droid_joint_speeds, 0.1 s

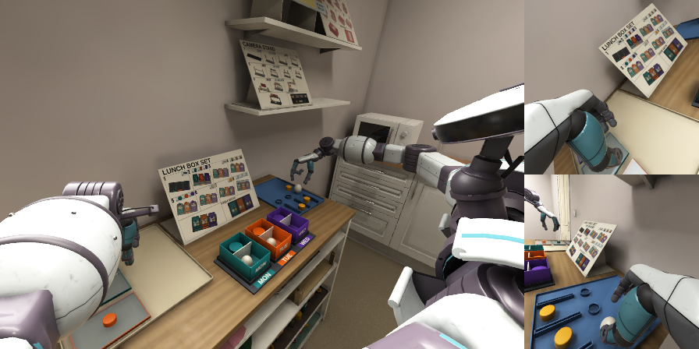R joints 109 65 -89 67 141 -63 -48, 790 -471 91, -14 42 -90, 76 62 18, 32, tips 22 22 153, 21 94 155, 8 54 93. L joints 136 72 -109 102 90 -49 7, 755 410 155, 0 0 -100, -92 39 0, 43, tips 22 -26 153, 34 -90 155, 9 -90 154. Torso joints 423. Base. Camera 178 552 628, 60 -69 -41, -73 -68 7

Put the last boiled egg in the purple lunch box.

[-0.03, -0.01, 0.01, -0.03, 0.01, -0.01, -0.03, 0.72, 0.000, 0.000, 0.000, 0.000, 0.000, 0.000, 0.000, 0.000, 0.000, 0.00, 0.01, 0.00, 0.00, 0.00, 0.00, 0.00, 0.63, 0.000, 0.000, 0.000, 0.000, 0.000, 0.000, 0.000, 0.000, 0.000, 0.000, 0.000, 0.000, 0.00]
